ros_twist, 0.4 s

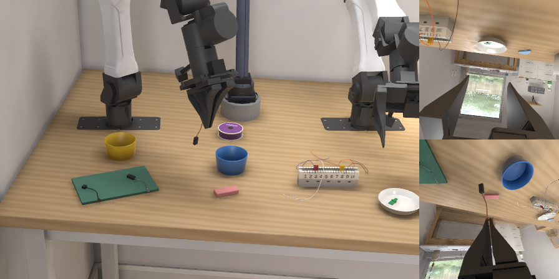R 324 -100 136, 45 24 -86, -52 85 -3, 4. L 356 299 108, 86 -14 -48, 19 98 5, 75. Camera 1589 -167 775, -88 5 -47, 4 100 3

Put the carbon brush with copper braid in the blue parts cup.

right_twist: {linear: {x: -0.041, y: 0.115, z: -0.025}, angular: {x: -0.04, y: -0.01, z: 0.12}}
right_gripper: {position: 0.000}
left_twist: {linear: {x: 0.000, y: 0.000, z: 0.000}, angular: {x: 0.00, y: 0.00, z: 0.00}}
left_gripper: {position: 0.075}
